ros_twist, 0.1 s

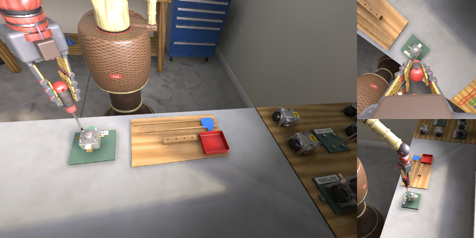R 592 -54 254, 3 -1 -100, 72 -69 3, 31. Camera 952 172 601, -61 17 -77, 12 98 13

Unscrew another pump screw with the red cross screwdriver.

twist: {linear: {x: -0.008, y: -0.004, z: 0.001}, angular: {x: -0.03, y: 0.01, z: 2.24}}
gripper: {position: 0.022}
